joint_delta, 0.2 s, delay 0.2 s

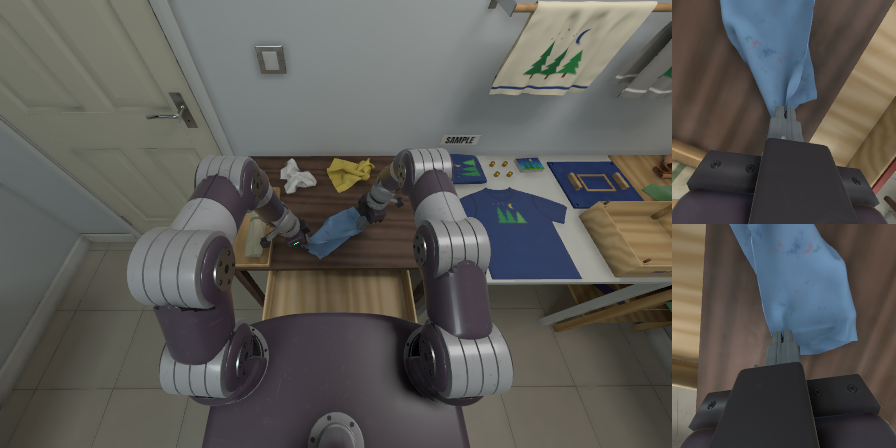R joints -4 65 13 69 29 41 -132, 517 -88 829, -11 31 -94, 92 38 2, 2. L joints -3 31 58 73 60 20 -127, 445 100 836, 11 -30 -95, -95 -30 -2, 2. Torso joints 766. Base. Head 0 57. Camera 14 0 1628, 54 0 -84, 0 -100 0

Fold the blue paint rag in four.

R500328544658520433548498 L483424420624393491596498 B500500500
